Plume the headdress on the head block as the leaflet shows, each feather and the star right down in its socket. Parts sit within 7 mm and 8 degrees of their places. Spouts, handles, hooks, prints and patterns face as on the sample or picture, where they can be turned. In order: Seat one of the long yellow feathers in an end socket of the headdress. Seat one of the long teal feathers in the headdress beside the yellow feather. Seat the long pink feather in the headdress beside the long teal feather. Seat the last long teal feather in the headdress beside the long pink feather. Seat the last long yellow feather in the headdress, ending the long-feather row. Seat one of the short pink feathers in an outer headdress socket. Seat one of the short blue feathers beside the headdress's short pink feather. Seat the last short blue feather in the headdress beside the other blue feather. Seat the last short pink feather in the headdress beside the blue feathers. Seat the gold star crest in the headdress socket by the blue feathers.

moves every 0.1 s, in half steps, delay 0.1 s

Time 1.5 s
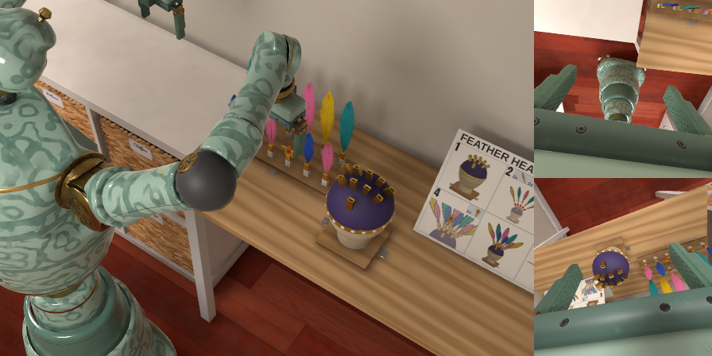C553 R509765472500600500426500567110e481712405 L444779575500600500575500434110e374739582

hold
B501498499
B504493495
R501500498 L501500498 B508486489
B511479483
B515472479
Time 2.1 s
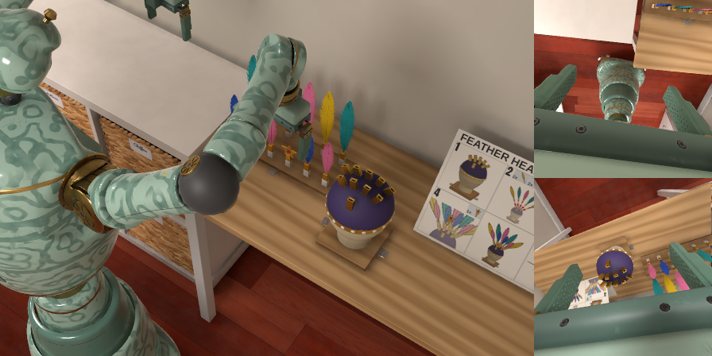C553 R515764467501600500427500569110e485712401 L452779572500600500573500432110e383739580

B518466474
B521461470
B523457467
B524453465
B525451463
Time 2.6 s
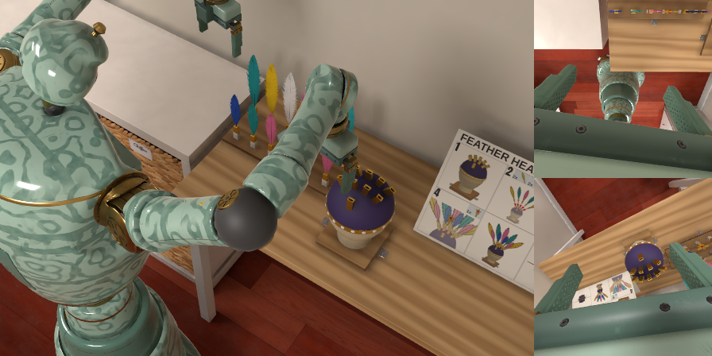C553 R537765445500600500435500576110e500712382 L486779556500600500565500424110e418739572

B526450462
B526450462
B525451463
B524453465
B523456467
